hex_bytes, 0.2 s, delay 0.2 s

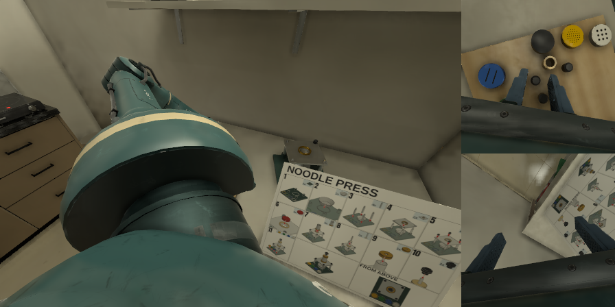R 383 230 -16, 0 100 0, -40 0 92, 110. L -39 533 470, 29 86 -41, -81 -1 -58, 33. Base. Head 66 42. Camera 590, 0 66 75, 100 0 0

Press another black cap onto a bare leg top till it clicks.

8008008008008008000007A07FB8AB800800800B3D800800800800800
